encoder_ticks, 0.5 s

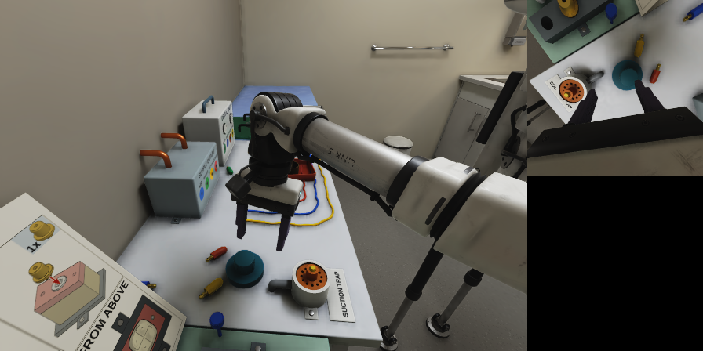R joints -41 97 83 108 92 98 -123, 736 -80 109, 15 12 -98, 83 -55 6, 67. Torso joints 583. Camera 805 233 438, -20 -83 -52, -97 24 -1
1577,3153,2988,3273,3093,3159,653,67,583

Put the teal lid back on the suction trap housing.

1627,3100,2999,3130,3043,3144,658,67,583
